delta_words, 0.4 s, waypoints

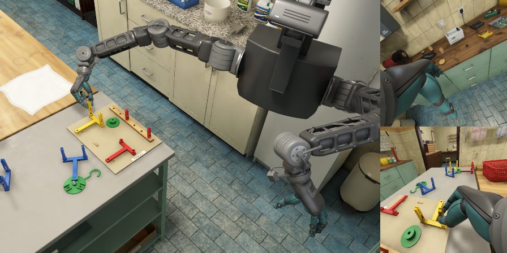R -372 1065 1137, 46 78 -43, -68 0 -73, 1, tips 15 35 124, 16 60 126, 7 44 66, -10 42 59. L 356 832 475, -10 99 -1, -78 -7 63, 96, tips 15 12 123, 21 -106 124, 4 -106 125, -13 -107 122. Base. Camera 1149, 6 72 70, 100 -8 0

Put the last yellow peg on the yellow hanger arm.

R right 1 down 9 away 1 tipnear 1 cw 3 close 1t500505499i501494499m500500500r500500500 L right 0
